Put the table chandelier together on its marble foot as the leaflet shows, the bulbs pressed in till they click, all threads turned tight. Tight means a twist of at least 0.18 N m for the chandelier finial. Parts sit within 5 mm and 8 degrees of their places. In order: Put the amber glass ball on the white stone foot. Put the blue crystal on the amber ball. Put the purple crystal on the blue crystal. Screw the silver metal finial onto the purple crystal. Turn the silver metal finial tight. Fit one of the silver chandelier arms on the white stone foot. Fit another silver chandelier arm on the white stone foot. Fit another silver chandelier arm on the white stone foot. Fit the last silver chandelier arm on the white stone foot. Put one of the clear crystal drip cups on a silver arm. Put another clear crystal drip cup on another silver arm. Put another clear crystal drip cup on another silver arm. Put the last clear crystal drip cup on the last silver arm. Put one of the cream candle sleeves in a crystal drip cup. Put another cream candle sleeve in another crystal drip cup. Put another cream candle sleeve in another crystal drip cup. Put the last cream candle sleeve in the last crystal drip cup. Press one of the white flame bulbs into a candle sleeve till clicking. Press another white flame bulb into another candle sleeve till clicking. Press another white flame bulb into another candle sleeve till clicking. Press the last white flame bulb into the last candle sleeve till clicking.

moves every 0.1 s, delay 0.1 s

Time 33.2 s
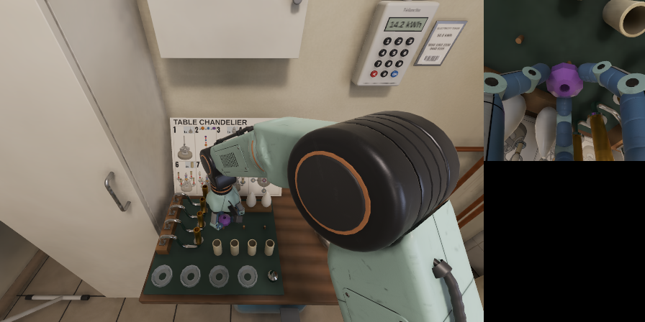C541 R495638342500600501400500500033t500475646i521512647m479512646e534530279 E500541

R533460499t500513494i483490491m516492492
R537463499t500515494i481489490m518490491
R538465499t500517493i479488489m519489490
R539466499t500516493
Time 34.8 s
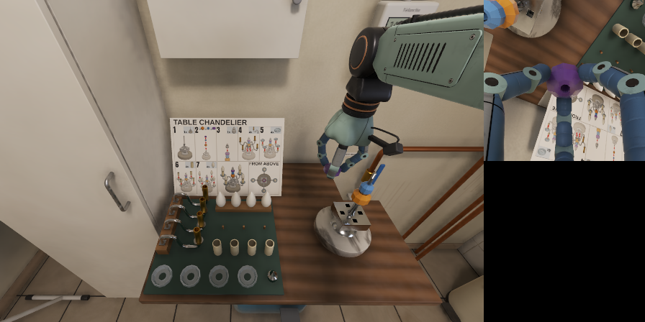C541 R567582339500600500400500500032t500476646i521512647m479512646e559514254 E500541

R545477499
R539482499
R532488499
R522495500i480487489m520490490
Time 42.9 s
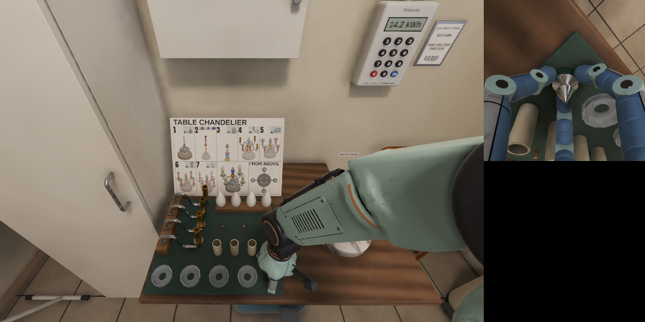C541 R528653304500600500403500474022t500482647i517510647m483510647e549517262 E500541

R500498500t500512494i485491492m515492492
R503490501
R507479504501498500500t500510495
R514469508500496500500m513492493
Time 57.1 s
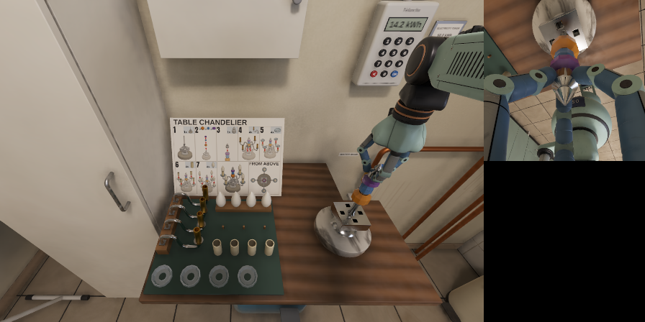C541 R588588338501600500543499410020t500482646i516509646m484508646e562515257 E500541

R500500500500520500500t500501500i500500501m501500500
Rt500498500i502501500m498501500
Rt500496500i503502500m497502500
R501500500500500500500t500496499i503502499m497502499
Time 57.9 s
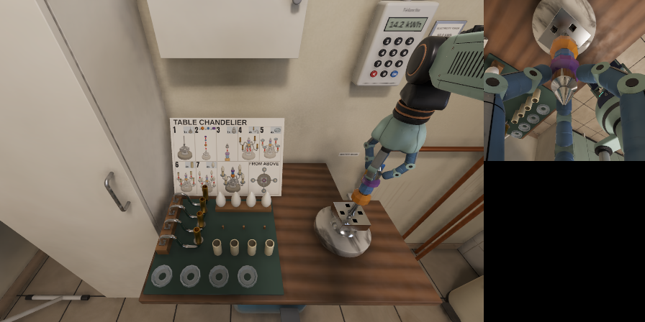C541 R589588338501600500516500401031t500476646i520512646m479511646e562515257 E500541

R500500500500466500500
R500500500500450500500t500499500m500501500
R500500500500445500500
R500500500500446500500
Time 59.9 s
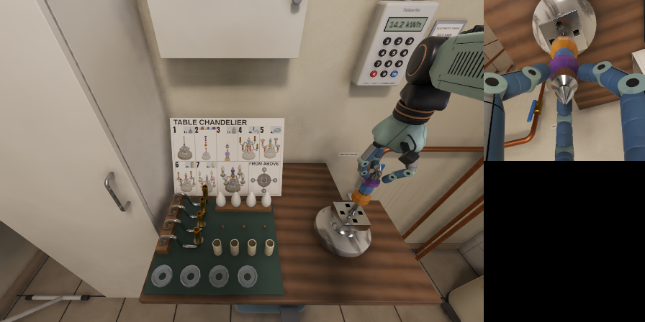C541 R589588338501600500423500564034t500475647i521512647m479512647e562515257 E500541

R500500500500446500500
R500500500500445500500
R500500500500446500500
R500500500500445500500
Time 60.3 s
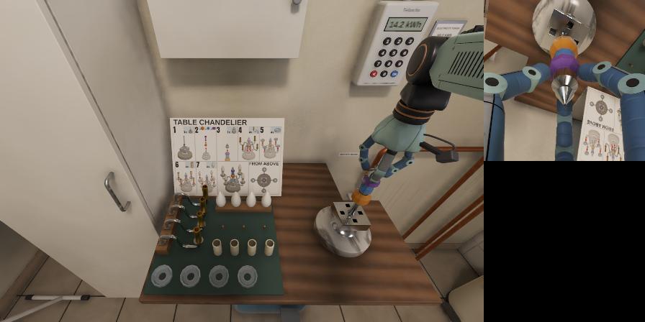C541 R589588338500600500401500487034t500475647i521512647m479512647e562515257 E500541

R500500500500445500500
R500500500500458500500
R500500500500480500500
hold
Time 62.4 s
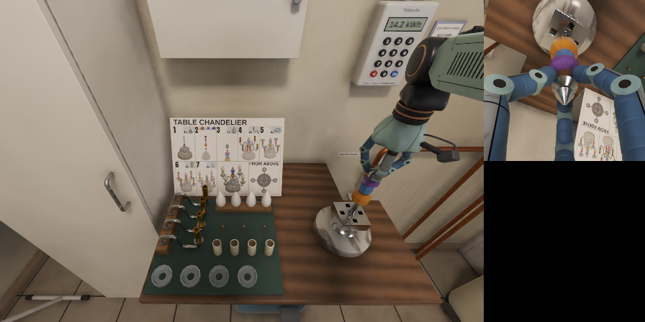C541 R588588338501600500403501524020t500482646i516508646m484509646e562515257 E500541

R500500501500554500500
R500499501500554500500
R500499501500555500500
R500500500500555500500
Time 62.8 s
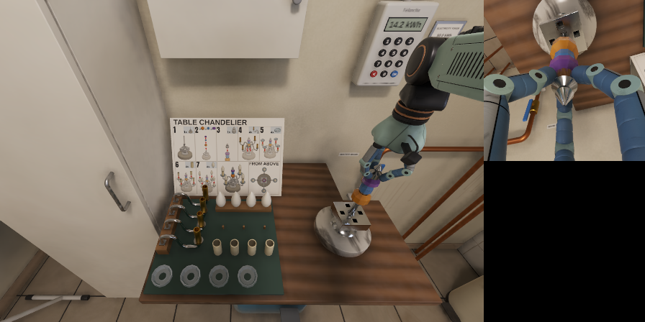C541 R588588338501600500451501587020t500482646i516508646m485509646e562515257 E500541

R500499500501555500500
R500499500500554500500
R500499500500555500500
R501500501500555500500
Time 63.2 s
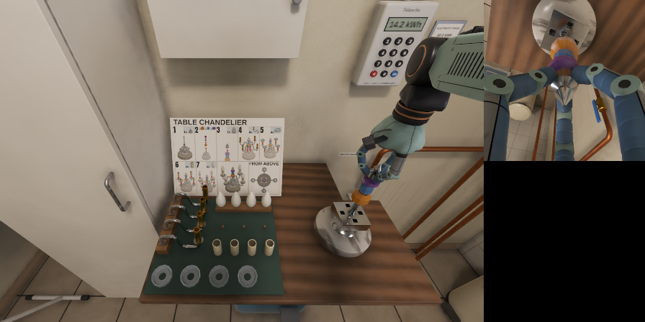C541 R588588338501600500531500595020t500482646i516508646m484509646e562515257 E500541

R501499500500554500500
R500499500500555500500
R500500500500555500500
R500499500500555500500
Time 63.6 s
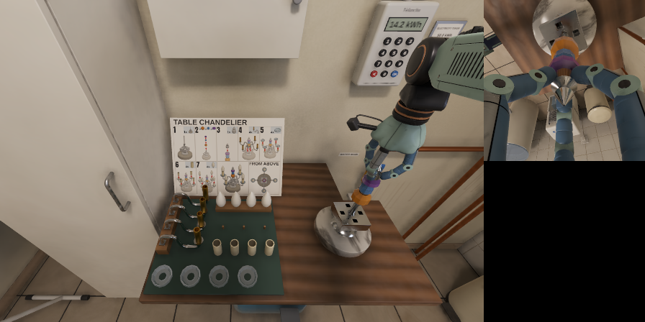C541 R588588338501600500591499541020t500482646i516508646m484509646e562515257 E500541

R500499500500555500500
R500500500500555500500i482494491m515489491
R500499500500554500500
R500499500500554500500
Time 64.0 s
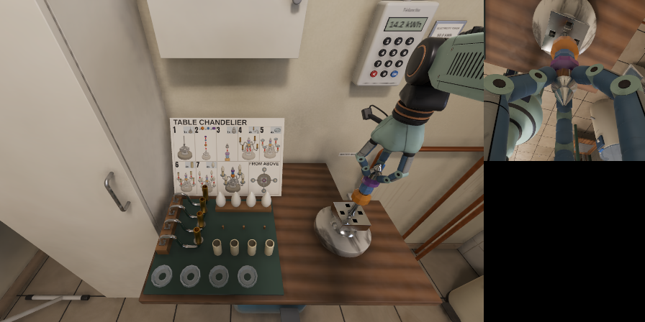C541 R588588338501600500592499461020t500482646i515508646m484509646e562515257 E500541

R500500500500554500500
R500499500500555500500
R500499500500552500500t500509496i487495494m512492494
R500500500500532499500t500503499i495498498m504497498
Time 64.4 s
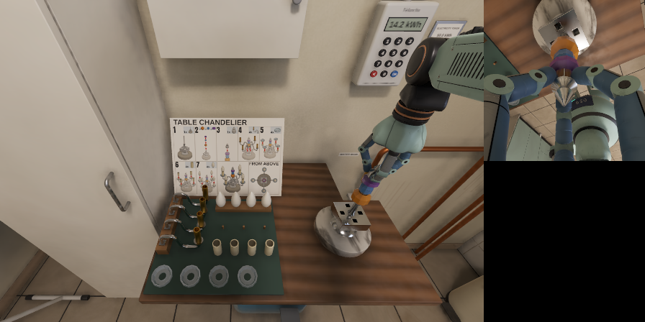C541 R589588338501600500534500406020t500482646i515509646m484509646e562515257 E500541

Rt500499500i501500500m499500500
R499499500500501500500t500497500i503502500m497501500
Rt500495500i504503500m496502500
R500500500
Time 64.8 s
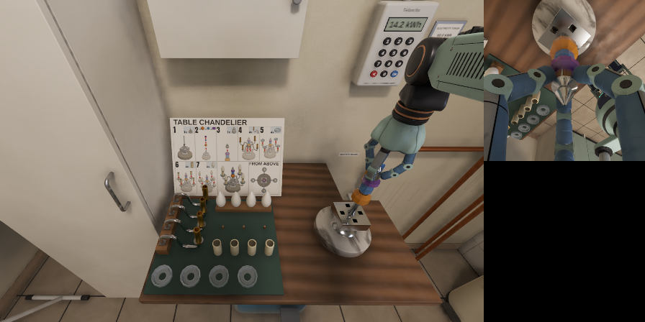C541 R588588338501600500516500401025t500479646i518510647m482510647e562515257 E500541

Rt500498500i503502500
Rt500499500m499501500
R500500500500496500500m499501500
R500500500500477500500t500499500
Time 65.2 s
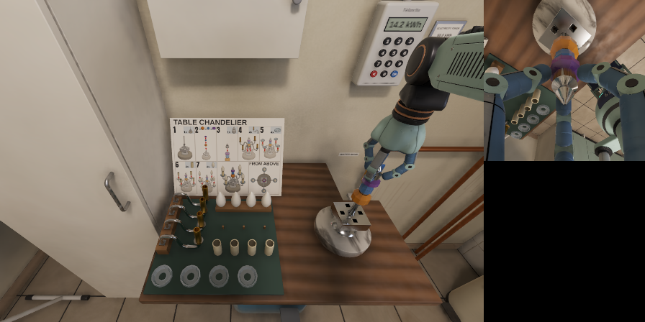C541 R588588338501600500516500401032t500476646i520512647m479511647e562515257 E500541

R500500500500457500500i501500500
R500500500500448500500m500501500
R500500500500446500500
R500500500500445500500
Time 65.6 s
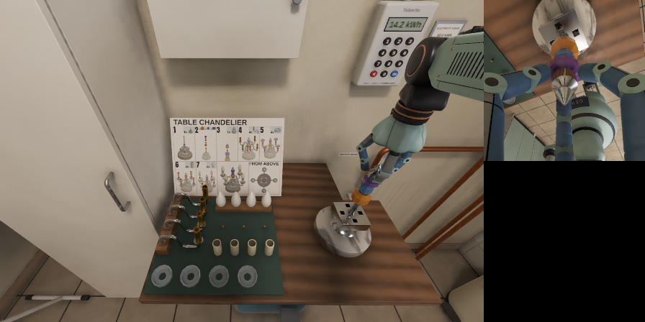C541 R588588338501600500572499431034t500475646i522512647m478512647e562515257 E500541

R500500500500445500500
R500500500500445500500
R500500500500446500500
R500500500500446500500
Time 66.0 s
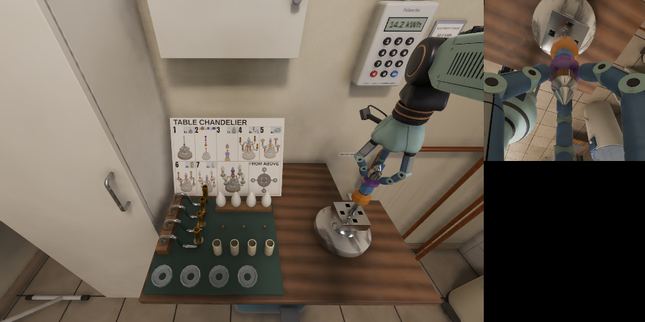C541 R588588338501600500600499497034t500475646i522512647m479512647e562515257 E500541

R500500500500446500500
R500500500500446500500
R500500500500445500500
R500500500500446500500
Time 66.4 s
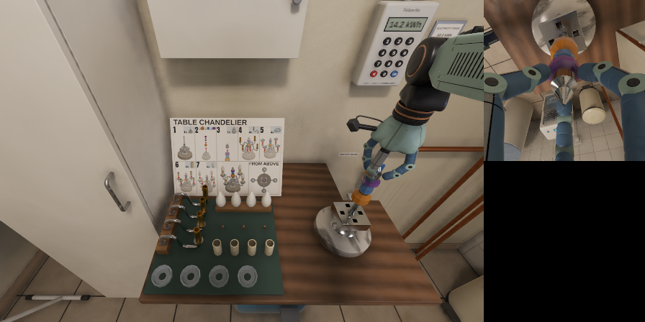C541 R588588338501600501563499578034t500475646i522512647m479512647e562515256 E500541

R500500500500446500500
R500500500500446500500
R500500500500446500500
R500500500500445499500
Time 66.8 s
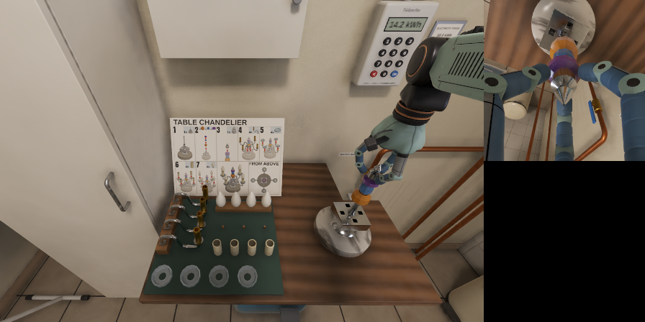C541 R588588338500600501485500599034t500475646i522512647m479512647e562515257 E500541

R500500500500446499500
R500500500499445500500
R500500500499445500500
R500500500500445500500
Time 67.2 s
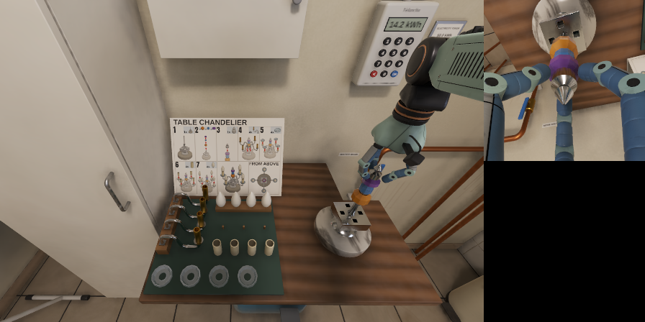C541 R588588338501600500417501556034t500475646i522512647m479512647e562515257 E500541

R500500500500446500500
R500500500500446500500
R500500500500446500500
R500500500500446500500
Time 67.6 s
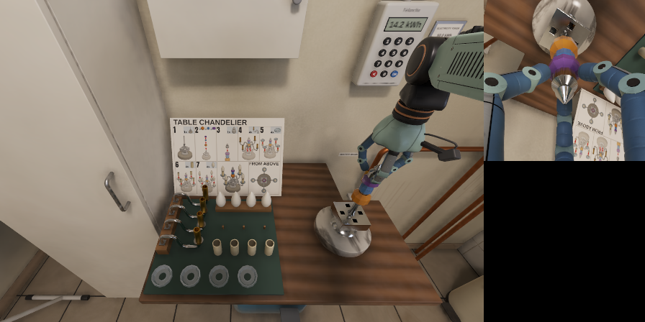C541 R588588338501600500403501477034t500475646i522512647m479512647e562515257 E500541

R500500500500449500500
R500500500500468500500
hold
hold
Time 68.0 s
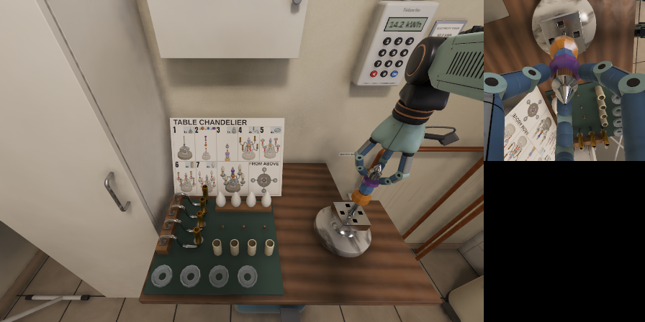C541 R588588338501600499432500427034t500475646i522512647m479512647e562515257 E500541

R500500500501500500500
hold
R500500500500500500500
Rt500504500i495498500m504497500
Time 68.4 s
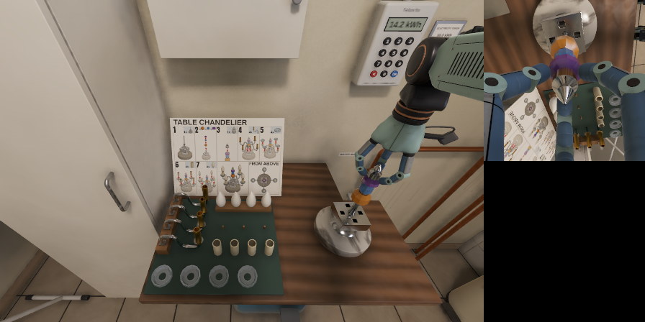C541 R588588338501600500432501427034t500475646i522512647m479512647e562515257 E500541

hold
Rt500504500i495497500m504497500
Rt500504501i495497500m505497500
Rt500504501i500499500m505498500
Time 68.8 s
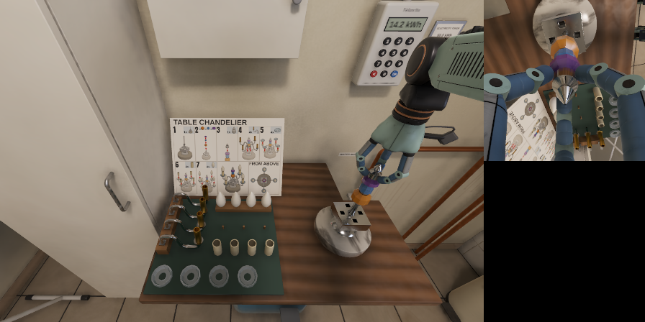C541 R588588338501600500432501427025t500479646i518511647m482510647e562515257 E500541

Rt500505500m501500500
Rt500503498i494496497m505497497
Rt500507496i486493494m511494494
R500501499500504500500t500508495i485492492m513492493
R500500500500523500500i486493493m512493494
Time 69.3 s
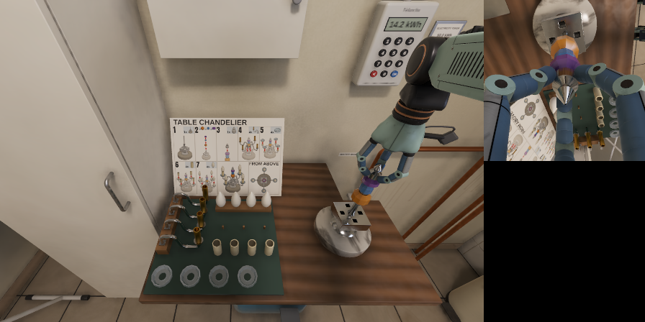C541 R588588338501600500431501427021t500482646i517509647m484509647e562515257 E500541

R500500500500543500500
R500500500500553500500t500509496m513493493
R500500500500554500500t500510495i485493492m514492492
R500500500500555500500t500512494i483492491m516491491
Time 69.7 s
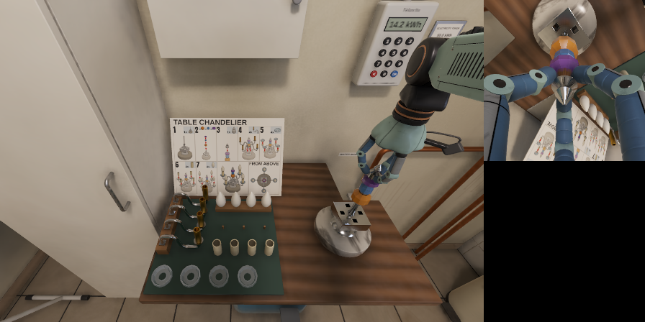C541 R588588338501600500401501483021t500482646i516509646m484509646e562515257 E500541

R500500500500554500500i482492491m517491491
R500500500500554500500
R500499501500555500500
R500499501500554500500
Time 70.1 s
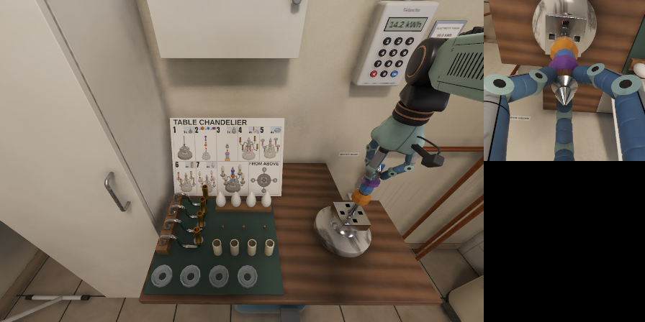C541 R588588338501600500421501561020t500482646i516509646m484509646e562515257 E500541

R500500500500554500500
R500500500500555500500
R500500500500554500500
R500500500500554500500
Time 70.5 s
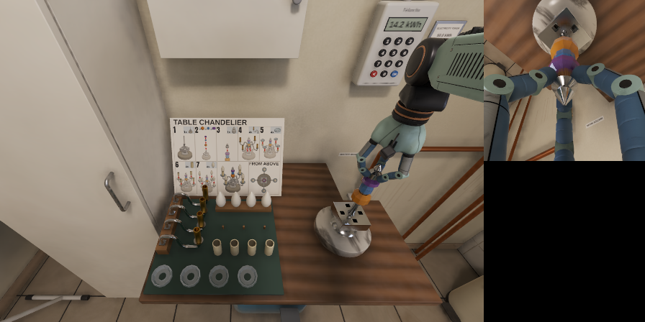C541 R588588338501600500491500600020t500482646i516509646m485509646e562515257 E500541

R500500500500555500500
R500500501500555500500
R500500500501555500500
R500500500501554500500
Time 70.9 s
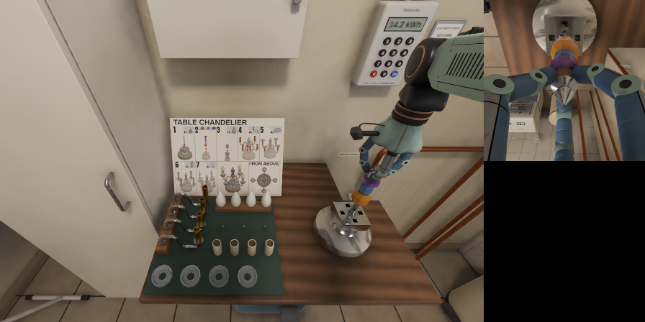C541 R588588338501600500567499574020t500482646i516508646m484509646e562515257 E500541

R500499500500554500500
R500499500500554500500t500512495i482493491m516490491
R500500500500555500500
R500500500500555500500
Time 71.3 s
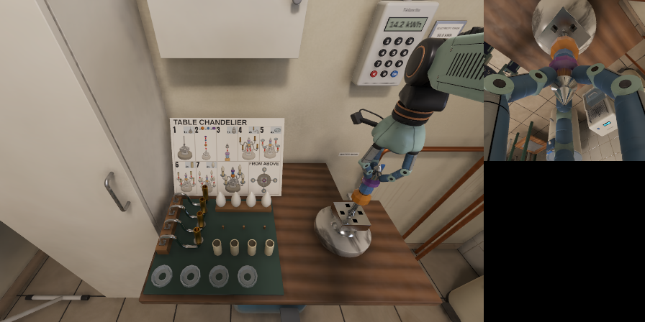C541 R588588338501600500600499501020t500482646i516509646m484508646e562515257 E500541

R500500500500554500500
R500500500500554500500
R500500500500554500500
R500500500500555500500
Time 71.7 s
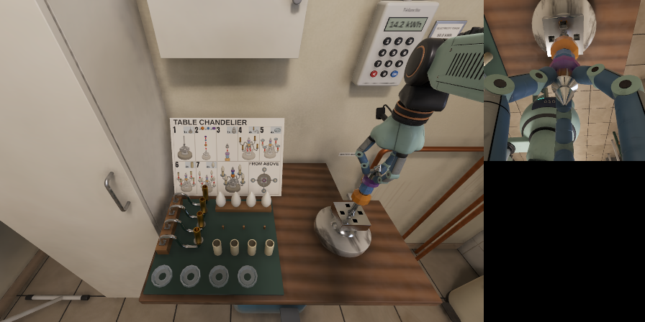C541 R588588338501600500569499428020t500482646i516509646m484508646e562515257 E500541

R500500500500551500500t500509496i486495494m513493494
R500500500500532500500t500503499i495498498m504498498
Rt500499500i501500500m499500500
Rt500497500i503501500m497501500
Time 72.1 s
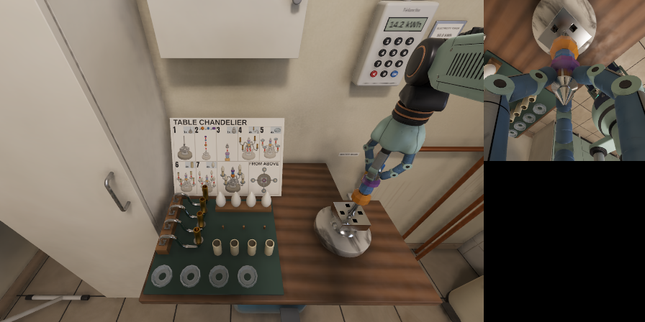C541 R588588338501600500516500401022t500482646i517509647m483509647e562515257 E500541

R500500500t500495500i504502500m496502500
Rt500494500i505503500m495503500
Rt500496500i503503500
Ri502502500m498502500
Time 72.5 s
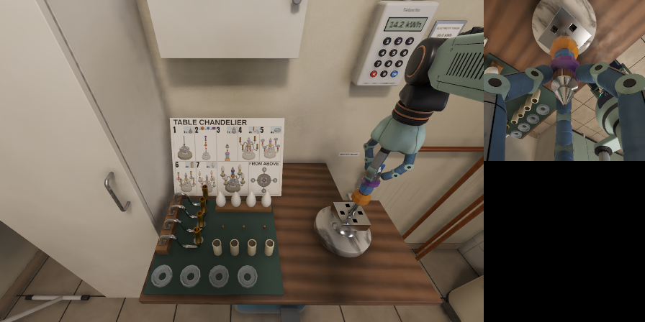C541 R588588338501600500516500401032t500476646i521512647m479511647e562515257 E500541

R500500500500497500500m500501500
R500500500500477500500
R500500500500457500500
R500500500500447500500
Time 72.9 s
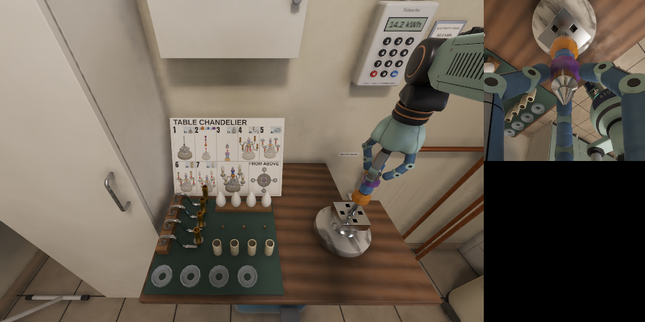C541 R589588338501600500539499408035t500475646i522513647m478513647e562515257 E500541

R500500500500445500500
R500500500500445500500
R500500500500446500500
R500500500500446500500
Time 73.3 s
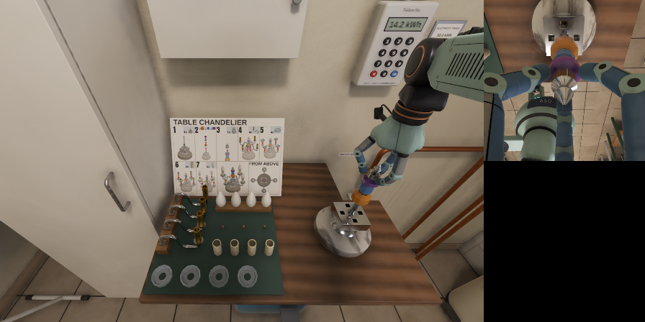C541 R589588338501600500594499466035t500475646i522513647m478513647e562515257 E500541

R500500500500445500500
R500500500500446500500
R500500500500445500500
R500500500500446501500
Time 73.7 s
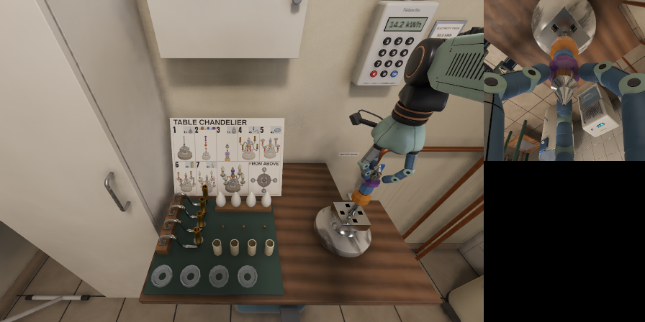C541 R588588338501600500589499546035t500475646i522513647m478513647e562515257 E500541

R500500500500446500500
R500500500500446500500
R500500500500446500500
R500500500500446500500
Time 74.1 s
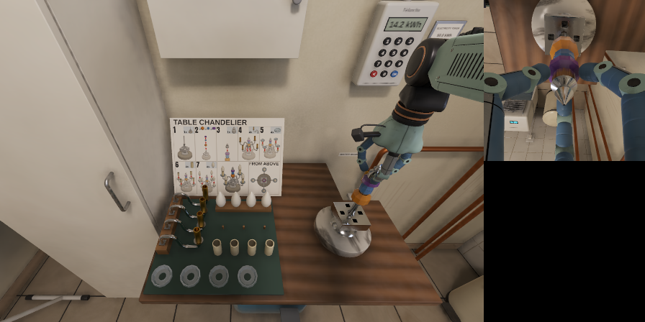C541 R588588338501600500526499597035t500475646i522513647m478513647e562515257 E500541

R500500500500446500500
R500500500500445500500
R500500500500446500500
R500500500500445499500
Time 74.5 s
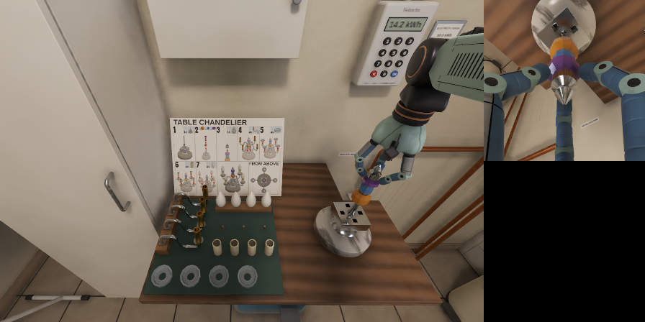C541 R588588338500600500447500585035t500475646i522513647m478513647e562515257 E500541

R500500500500445499500
R500500500500445500500
R500500500500446500500
R500500500500446500500
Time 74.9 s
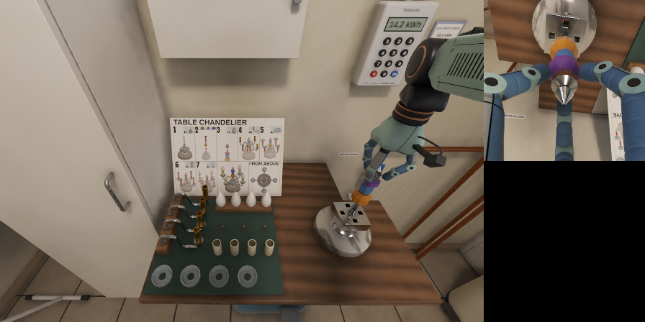C541 R588588338501600500404501528035t500475646i522513647m478513647e562515257 E500541

R500500500500446500500
R500500500500445500500
R500500500500449499500
R500500500500468499500
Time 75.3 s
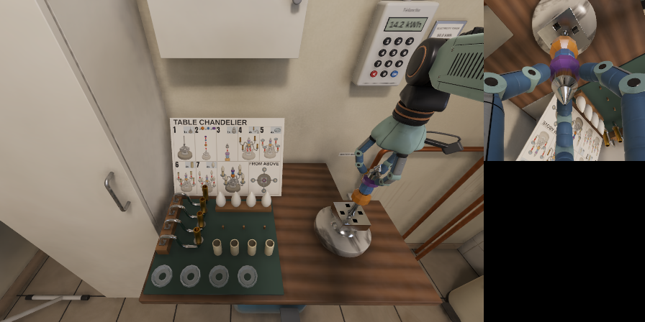C541 R588588338501600500420500441035t500475646i522513647m478513647e562515257 E500541

R500500500500489500500
hold
hold
Rt500504501i495497500m505497500
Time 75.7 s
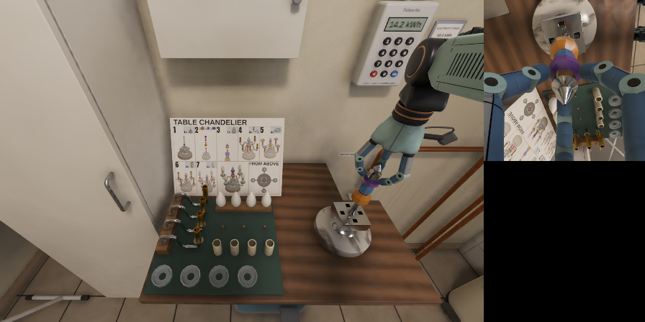C541 R589588338501600500432501426035t500475646i522513647m478513647e562515257 E500541

hold
Rt500505500
Rt500506500i495497500m505497500
Rt500506500i497498500m505497500
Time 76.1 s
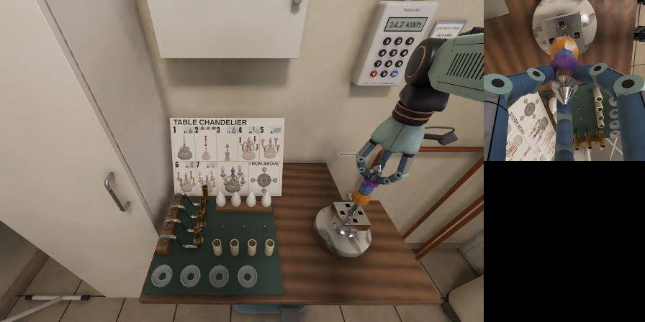C541 R589588338501600500432501427024t500480647i518510647m483510647e562515257 E500541

Rt500503500i499499500m501500500
Rt500509495i487492493m513493493
Rt500518489i475486484m524486484
R500500500500504500500t500525484i468481475m531481475
R500499500500523500500i469482477m530482477
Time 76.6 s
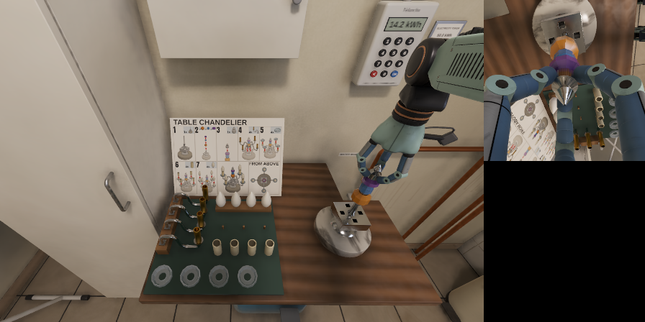C541 R588588338501600500432501427020t500483646i516510647m484510647e562515257 E500541

R500499500500543500500t500523486
R500499500500552500500i470482478
R500499500500553500500
R500499500500554500500
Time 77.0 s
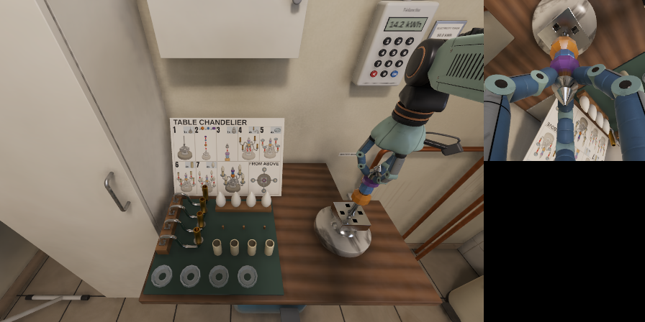C541 R588588338501600500402501481019t500483646i516509646m486510646e562515257 E500541

R500499500500554500500
R500499500500554500500
R500499500500554500500m528481478
R500499500500553500500
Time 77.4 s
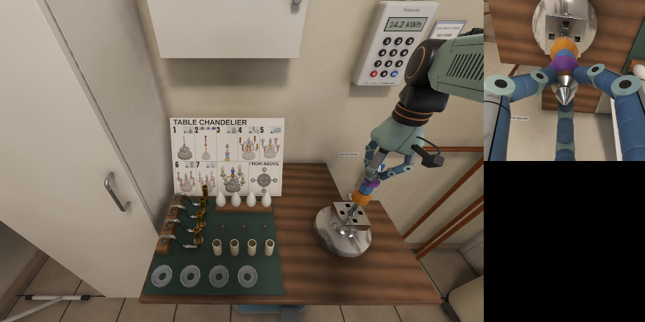C541 R589588338501600500419501559019t500483646i516509646m486510646e562515257 E500541

R500499500500554500500
R500499500500554500500
R500499500500554500500
R500499500500554500500i470483478m527480479
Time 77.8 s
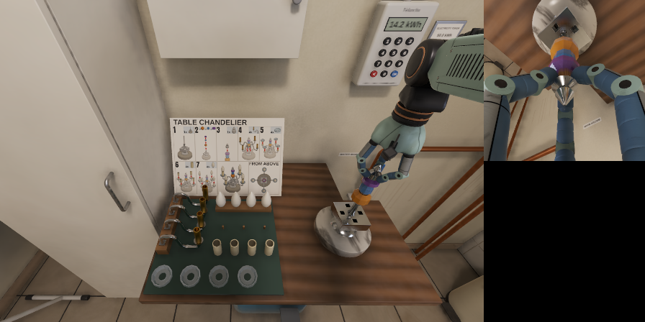C541 R589588338501600500488500599019t500483646i516509646m486510646e562515257 E500541

R500499500500553500500
R500499500500553500500
R500499500500554500500
R500499500500554500500
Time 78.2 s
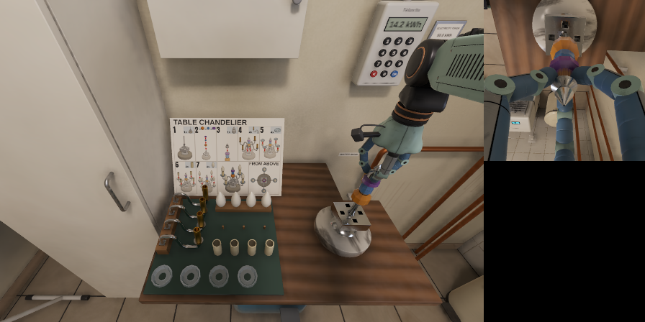C541 R589589338501600500563500577019t500483646i515509646m485509646e562515257 E500541

R500499500501554500500
R500499500500553500500
R500499500500553500500
R500499500500551500500
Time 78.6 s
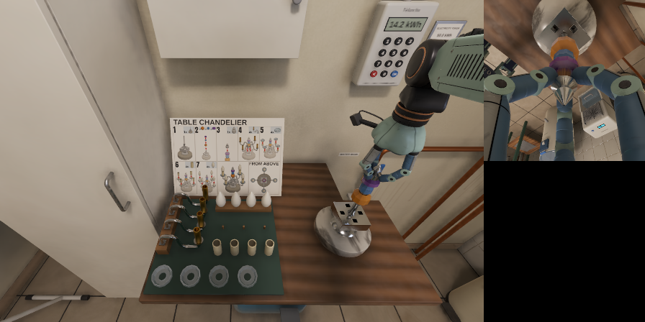C541 R589589338501600500600499507019t500483646i515509646m485509646e562515257 E500541

R500499500500548500500
R500499501500545500500
R500499501500541499500
R500499501500536499500
